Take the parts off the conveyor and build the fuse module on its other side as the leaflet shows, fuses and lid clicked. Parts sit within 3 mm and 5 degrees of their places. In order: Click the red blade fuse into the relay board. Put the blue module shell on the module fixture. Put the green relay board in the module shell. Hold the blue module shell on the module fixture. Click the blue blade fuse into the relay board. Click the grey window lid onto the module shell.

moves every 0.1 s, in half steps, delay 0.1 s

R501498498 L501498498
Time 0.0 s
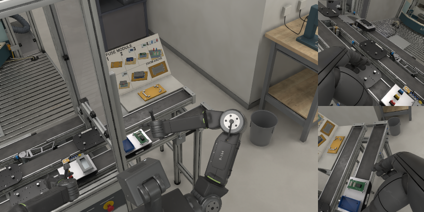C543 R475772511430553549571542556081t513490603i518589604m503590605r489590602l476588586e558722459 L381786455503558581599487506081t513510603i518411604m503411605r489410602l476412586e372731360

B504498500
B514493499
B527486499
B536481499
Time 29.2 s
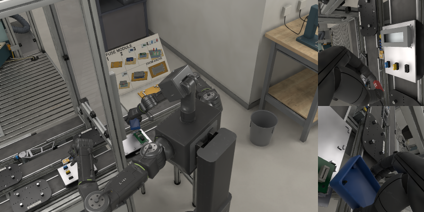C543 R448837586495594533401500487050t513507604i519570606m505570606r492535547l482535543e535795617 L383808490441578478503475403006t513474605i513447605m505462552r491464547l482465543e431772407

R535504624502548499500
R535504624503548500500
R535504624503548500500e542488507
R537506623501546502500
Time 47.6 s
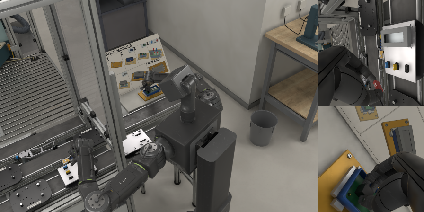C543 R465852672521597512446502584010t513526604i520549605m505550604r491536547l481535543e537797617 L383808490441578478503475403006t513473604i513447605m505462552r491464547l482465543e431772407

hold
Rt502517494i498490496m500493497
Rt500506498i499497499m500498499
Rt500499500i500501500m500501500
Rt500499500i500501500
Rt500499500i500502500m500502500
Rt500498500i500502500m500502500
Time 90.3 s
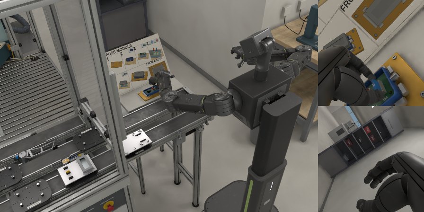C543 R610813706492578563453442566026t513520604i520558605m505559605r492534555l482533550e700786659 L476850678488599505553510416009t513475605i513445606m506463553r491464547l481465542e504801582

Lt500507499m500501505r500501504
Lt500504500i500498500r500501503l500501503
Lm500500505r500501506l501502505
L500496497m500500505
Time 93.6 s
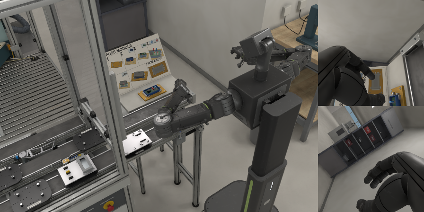C543 R610813706492578563453442566026t513520604i520558605m505559605r492534555l482533550e700786659 L512817628458578547450524417016t512480604i513441606m506464562r491466555l482467550e492782518

B494507497
B491511495
B488516493
B484520492
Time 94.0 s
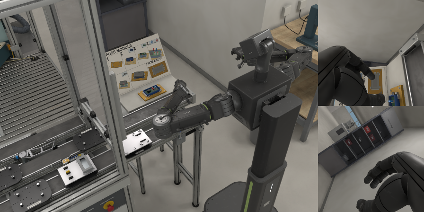C543 R610813703493578563454442567026t513520604i520558605m505559605r492534555l482533550e700786655 L512817625459578547449524417016t512480604i513441606m506464562r491466555l482467550e491782516

L497500495 B481523491
B479527489
B476531487
B473534486
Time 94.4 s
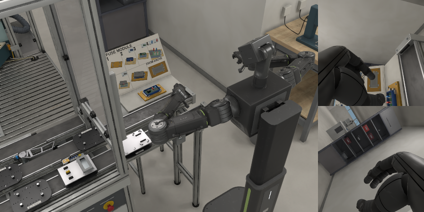C543 R610813691495578563456442568026t513520604i520558605m505559605r492533555l482533550e699786640 L510817616460578549447524419016t512480604i513441606m506464562r491466555l482467550e485782507

B471537485
B469540484
B466543483
B464546481
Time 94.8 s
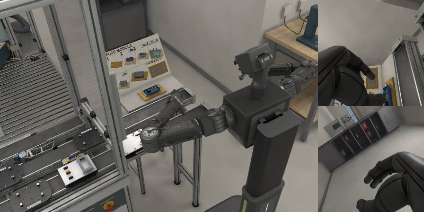C543 R609813672497578563459442570026t513520604i520558605m505559605r492534555l482533550e696786617 L506817602462578550443524421016t512480604i513441606m506464562r491466555l482467550e476782494

B463549480
B461551480
B459553479
B458554478
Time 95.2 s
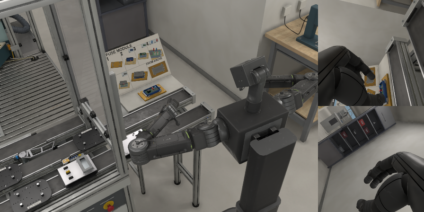C543 R607813647501578563463442572026t513520604i520558605m505559605r492533555l482533550e690786587 L499817583465578552439524425016t512480604i513441606m506464562r491466555l482467550e464782478

B457555477
B456557477
B456558477
B455558477
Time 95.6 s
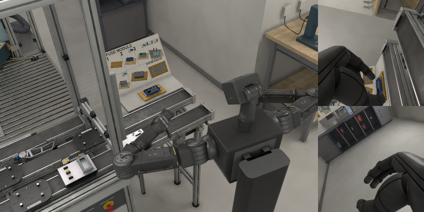C543 R603813618506578563468442575026t513520604i520558605m505559605r492534555l482533550e681786553 L491817562469578555434524429016t512480604i513441606m506464562r491466555l482467550e448782460

B455559476
B455559476
B455558476
B455558477
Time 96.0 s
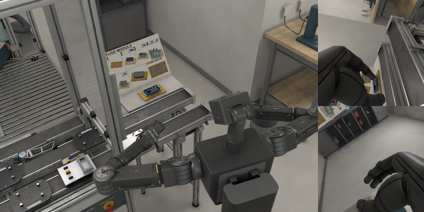C543 R596813589510577562473442577026t513520604i520558605m505559605r492534555l482533550e669786518 L480817541473578557429524434016t512480604i513441606m506464562r491466555l482467550e430782442

B456557477
B457556478
B458554478
B459553479
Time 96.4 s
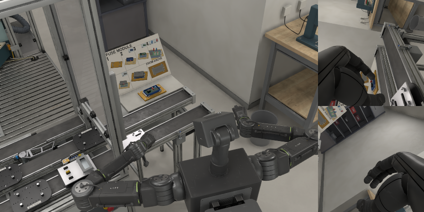C543 R587813561515577562479442578026t513520604i520558605m505559605r492533555l482533550e655786485 L468817521477578559424524439016t512480604i513441606m506464562r491466555l482467550e411782426

B461551479
B463549480
B464546481
B466543483
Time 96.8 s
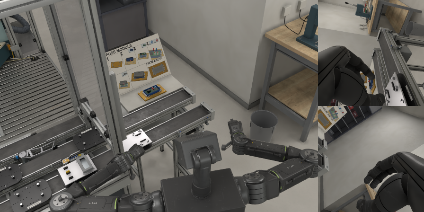C543 R577813536519577561484442580026t513520604i520558605m505559605r492534555l482533550e641786456 L456817504481578560421524444016t512480604i513441606m506464562r491466555l482467550e394782412

B468540484
B471538485
B473534486
B476531487
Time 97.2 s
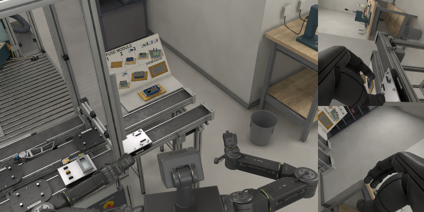C543 R568813516522577559488442580026t513520604i520558605m505559605r492534555l482533550e628786434 L446817491484578561418524448016t512480604i513441606m506464562r491466555l482467550e379782402

B479527489
B481524490
B484520492
B487516494
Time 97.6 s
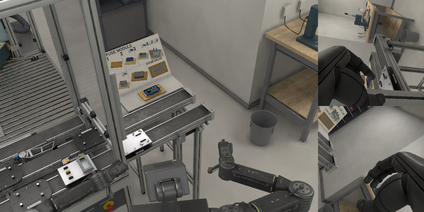C543 R562813504524577559491442581026t513520604i520558605m505559605r492533555l482533550e619786419 L438817482487578561416524451016t512480604i513441606m506464562r491466555l482467550e368782396

B491512495
B494508496
B497504498
hold
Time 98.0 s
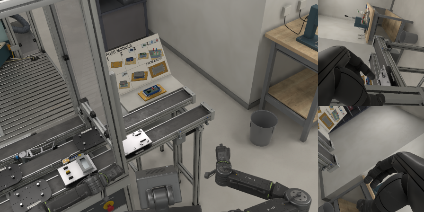C543 R559813497525577558492442581026t513520604i520558605m505559605r492533555l482533550e614786412 L435817478488578562415524453016t512480604i513441606m506464562r491466555l482467550e364782394

hold
hold
hold
hold
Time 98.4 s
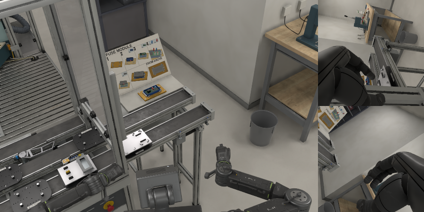C543 R559813498525578558492442581026t513520604i520558605m505559605r492534555l482533550e614786412 L435817478487578561415524453016t512480604i513441606m506464562r491466555l482467550e363782393

hold
hold
hold
L488502508498500502500t501503500i500497500
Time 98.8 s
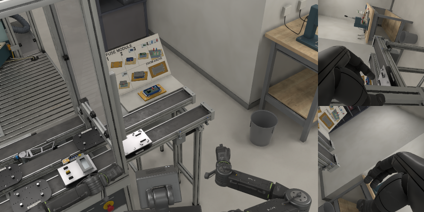C543 R559813497525578558492442581026t513520604i520558605m505559605r492533555l482533550e614786411 L435817478487578562415524453016t512480604i513441606m506464562r491466555l482467550e363782393

L472508519496500501500t501509500i500491500
L449514538491500503500t500514500i500486500
L428520552487498504500t500517500i500484500
L411526565485498505500t500513500i500488500
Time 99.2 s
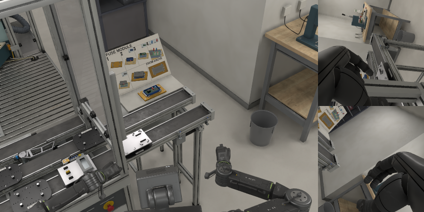C543 R559813497525577558492442581026t513520604i520558605m505559605r492533555l482533550e614786411 L430819482487580559415521452031t513491605i513430606m506464562r491466555l482467550e363782393

L402528574485498505500
L399530577483498505500t500503500
L397528577482498507500
L397528577482498507500
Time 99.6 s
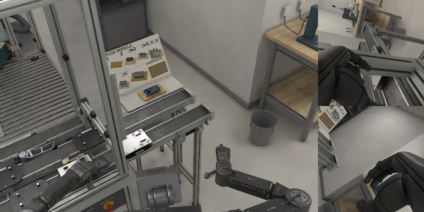C543 R559813497525578558492442581026t513520604i520558605m505559605r492534555l482533550e614786411 L414824495484585550415514449046t513501604i513421606m506464562r491466555l482467550e364782397

L397528577482498507500
L397528577484498507500
L401532576484498507500
L413540568487498506500
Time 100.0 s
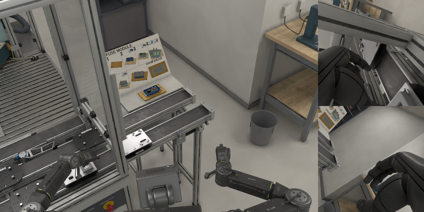C543 R559813497525577558492442581026t513520604i520558605m505559605r492533555l482533550e614786411 L396829508480589541415506448046t513501605i513421606m506464562r491466555l482467550e367784406

L431546559489498504500
L454546543
L473538526497498504500
L486524512
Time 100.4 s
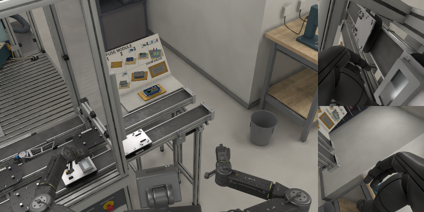C543 R559813498525578558492442581026t513520604i520558605m505559605r492534555l482533550e614786411 L385837517479591536415501447046t513501605i513421606m506464562r491466555l482467550e373788417

hold
hold
hold
L502498498
hold
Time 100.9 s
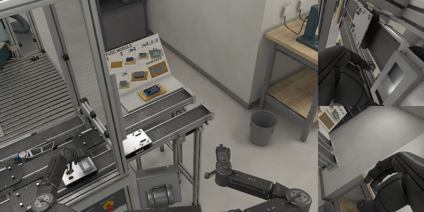C543 R559813497525577558492442581026t513520604i520558605m505559605r492534555l482533550e614786411 L384839519477591536415500447046t513501605i513421606m506464562r491466555l482467550e375790419

L502504498
L502518498
L500528498
L500532498e507508505
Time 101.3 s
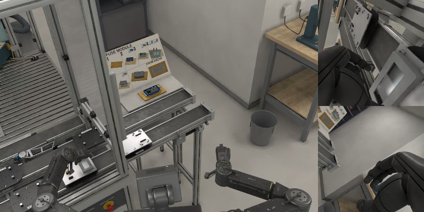C543 R559813497525578558492442581026t513520604i520558605m505559605r492534555l482533550e614786411 L384840519477591536415500447046t513501605i513421606m506464562r491466555l482467550e375790419

L501528496
L500522498
L501516496
hold
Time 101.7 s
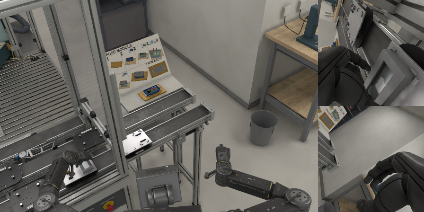C543 R559813497525578558492442581026t513520604i520558605m505559605r492534555l482533550e614786411 L384845519477591536415500447046t513501605i513421606m506464562r491466555l482467550e376792420

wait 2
Lt500498500i500501500
Lt500495500i500503500
hold
Lt500496500i500503500
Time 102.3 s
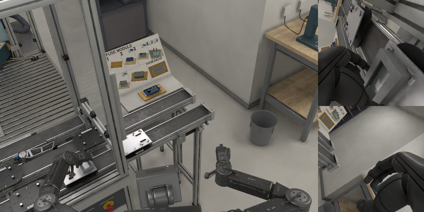C543 R559813497525578558492442581026t513520604i520558605m505559605r492534555l482533550e614786411 L384846519477591536416500447042t513498605i513423606m506464562r491466555l482467550e376792420

Lt500496500i500503500
Lt500496500
Li500503500
Lt500497500
Lt500501500i500503500
Lt500495500i500504500
Lt500488499i500511499m500500498r500500498l500500498
Lt501481498i501516499m500500497
Li501516499r500500497
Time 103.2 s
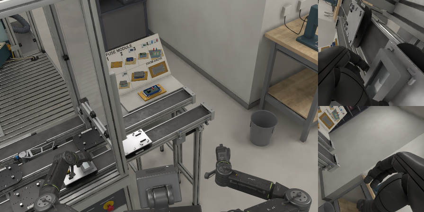C543 R559813497525578558492442581026t513520604i520558605m505559605r492533555l482533550e614786411 L384846519477591536416500447034t513492604i512428605m506464561r491466554l482467549e376792420

L500488498t501480497i502519498m500500497l501500498
L500476498r500500498
L500458498m500500497r500500498l501499498
L503444496r500500498l500500498
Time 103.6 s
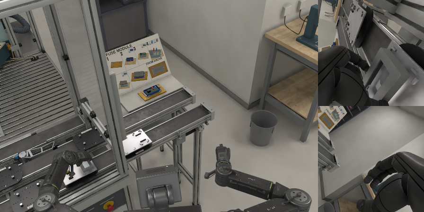C543 R559813497525578558492442581026t513520604i520558605m505559605r492534555l482533550e614786411 L384844519477591536416500447033t513491604i513428606m506464557r491466552l483467547e376792420

L503444496
L500454498m500500498r500500498l500500498
L500472498
hold
